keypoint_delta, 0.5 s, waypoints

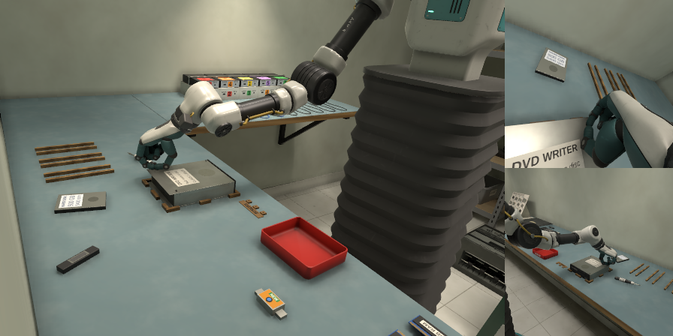R -212 391 835, -6 100 0, -100 -6 5, 0, tips 18 38 105, 19 52 108, 7 44 67, -9 40 60, -21 38 54. Base. Camera 1226, 4 40 92, 100 -9 0

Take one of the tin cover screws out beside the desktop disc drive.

R497500504500499503507500478t500502499i501497498m500500500r500500500l501500500 B500500500
